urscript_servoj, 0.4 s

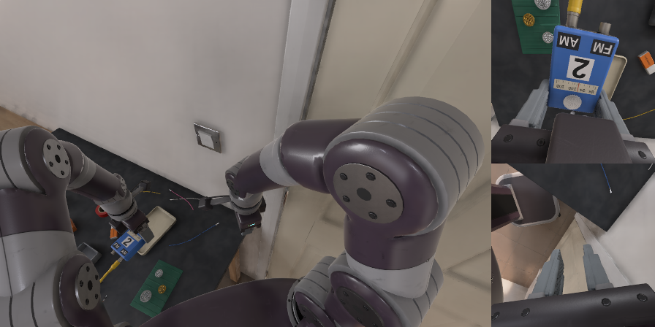R joints -25 -5 14 135 -3 32 116, 292 -90 266, 7 0 -100, 100 3 7, 30. L joints 4 27 16 114 0 24 127, 403 213 157, -2 0 -100, 75 66 -2, 64. Torso joints 778. Base. Camera 23 -20 832, 63 -17 -76, -26 -97 0
servoj([-0.4357, -0.0868, 0.2524, 2.3557, -0.0552, 0.5536, 2.0269]) # right
rq_move(172) # right
servoj([0.0700, 0.4645, 0.2730, 1.9976, 0.0027, 0.4223, 2.2242]) # left
rq_move(81) # left
set_torso([0.778])
set_base([0.000, 0.000, 0.0000])

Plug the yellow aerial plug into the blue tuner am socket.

servoj([-0.4335, -0.0804, 0.2526, 2.3497, -0.0548, 0.5543, 2.0244]) # right
servoj([0.0699, 0.4699, 0.2709, 1.9906, 0.0007, 0.4285, 2.2265]) # left
rq_move(108) # left
set_base([0.002, 0.001, -0.0086])
